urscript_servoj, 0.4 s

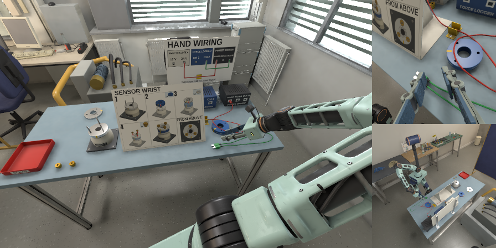R joints 102 50 50 114 11 34 75, 394 -292 75, 56 37 -74, 55 -84 0, 37. Torso joints 377. Base. Camera -6 103 666, 65 -28 -70, -40 -92 0
servoj([1.7745, 0.8725, 0.8710, 1.9824, 0.1929, 0.6002, 1.3012])
rq_move(187)
set_torso([0.377])
set_base([0.000, 0.000, 0.0000])

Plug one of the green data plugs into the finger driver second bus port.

servoj([1.6712, 0.9742, 0.8368, 1.7567, 0.0535, 0.8888, 1.1990])
set_base([0.000, 0.000, 0.0001])
